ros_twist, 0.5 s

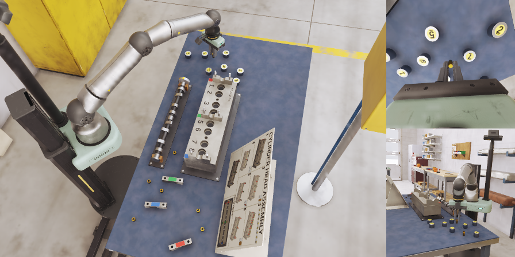R 732 15 54, 0 0 -100, -18 98 0, 11. Base. Camera 64 -971 1347, 23 46 -86, 83 -55 -7

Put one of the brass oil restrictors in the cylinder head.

twist: {linear: {x: 0.000, y: -0.002, z: 0.087}, angular: {x: 0.00, y: 0.00, z: 0.00}}
gripper: {position: 0.000}
cmd_vel: {linear: {x: 0.000, y: 0.000}, angular: {z: 0.000}}
